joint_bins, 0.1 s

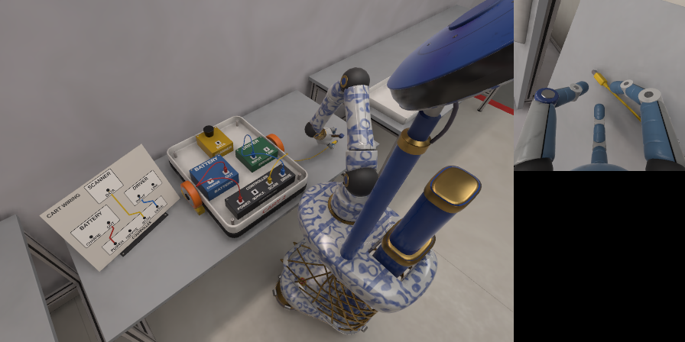R joints 37 46 16 122 -104 51 -23, 412 -320 797, 3 -71 -71, -4 70 -71, 38, tips 0 -27 147, 24 13 146, -23 13 147. Torso joints 504. Base. Camera -183 661 1824, 50 -41 -76, -63 -78 1

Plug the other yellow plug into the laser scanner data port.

128 128 128 128 127 128 128 68 128 128 128 128 128 128 128 128 128 128 128 128 128
